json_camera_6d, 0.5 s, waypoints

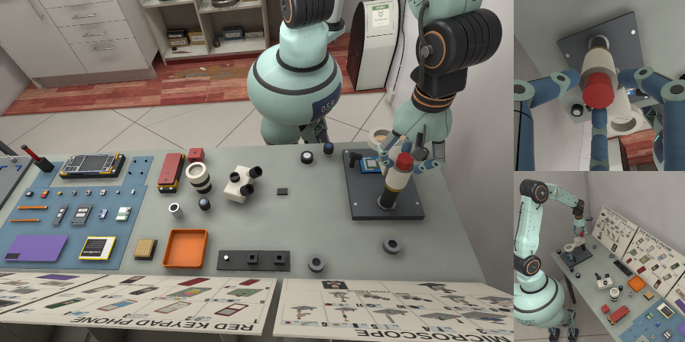R 306 -25 594, 13 60 79, -60 -59 55, 44, tips 0 -30 147, 26 15 146, -26 15 147. Base. Camera 1514, -13 -60 -79
{"arm": {"position": [0.306, -0.025, 0.594], "rotation": [-0.792, 0.539, -0.287, -0.597, -0.587, 0.546], "gripper": 0.044, "thumb": [0.000, -0.030, 0.147], "index": [0.026, 0.015, 0.146], "middle": [-0.026, 0.015, 0.147]}, "base": [0.000, 0.000, 0.000]}

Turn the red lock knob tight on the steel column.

{"arm": {"position": [0.306, -0.025, 0.594], "rotation": [0.101, 0.780, -0.617, -0.987, 0.157, 0.037], "gripper": 0.045, "thumb": [0.000, -0.030, 0.147], "index": [0.026, 0.015, 0.146], "middle": [-0.026, 0.015, 0.147]}, "base": [0.000, 0.000, 0.000]}
